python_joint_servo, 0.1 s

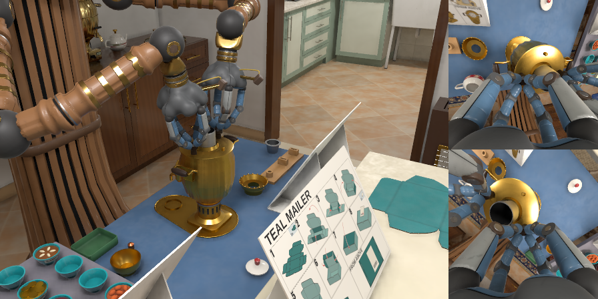R joints 39 60 -71 109 72 -103 155, 642 -74 1012, 0 25 -97, -4 -97 -25, 16, tips 0 -16 179, 15 2 179, 0 19 181, -16 0 179. L joints 41 85 -93 109 90 -75 -155, 642 58 1012, 0 -26 -97, 74 -65 17, 13, tips 0 16 178, 18 -1 180, 1 -17 179, -15 -2 178. Torso joints 357. Base. Camera 1306 -900 1504, -50 74 -45, 83 55 -2
right.servo_j([0.673, 1.045, -1.239, 1.910, 1.260, -1.792, 2.700])
right.gripper.move(0.016)
right.move_thumb(0.000, -0.016, 0.179)
right.move_index(0.015, 0.002, 0.179)
right.move_middle(0.000, 0.019, 0.181)
right.move_ring(-0.016, 0.000, 0.179)
left.servo_j([0.707, 1.488, -1.618, 1.901, 1.568, -1.311, -2.702])
left.gripper.move(0.013)
left.move_thumb(0.000, 0.016, 0.178)
left.move_index(0.018, -0.001, 0.180)
left.move_middle(0.001, -0.017, 0.179)
left.move_ring(-0.015, -0.002, 0.178)
torso.move(0.357)
base.move(0.000, 0.000, 0.000)

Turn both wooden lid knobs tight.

right.servo_j([0.688, 1.075, -1.272, 1.912, 1.288, -1.755, 2.332])
right.gripper.move(0.017)
right.move_thumb(0.000, -0.017, 0.179)
right.move_index(0.016, 0.001, 0.179)
right.move_middle(0.000, 0.020, 0.181)
right.move_ring(-0.017, 0.000, 0.178)
left.servo_j([0.706, 1.485, -1.615, 1.903, 1.565, -1.314, -2.316])
left.move_index(0.017, 0.000, 0.179)
left.move_middle(0.000, -0.016, 0.179)
left.move_ring(-0.016, -0.001, 0.178)
